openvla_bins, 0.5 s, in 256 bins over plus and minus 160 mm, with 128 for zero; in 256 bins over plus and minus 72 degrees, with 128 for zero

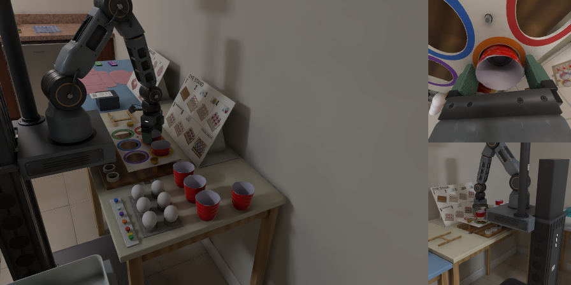R -258 -30 1286, -6 87 49, 28 -46 84, 84. Base. Camera 705, 6 -87 -49

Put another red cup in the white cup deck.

130 113 119 128 128 128 255 128 128 128
